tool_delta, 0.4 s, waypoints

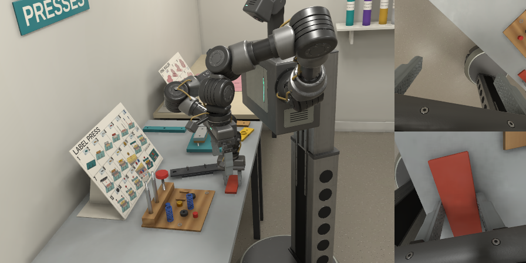R 59 965 1517, 0 100 0, -98 0 21, 48. L 15 591 1046, 0 100 0, -25 0 97, 110. Base. Camera 1759, -4 43 90, 100 9 0

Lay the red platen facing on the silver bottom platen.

R499501490500500500497 L500500500 B500500500
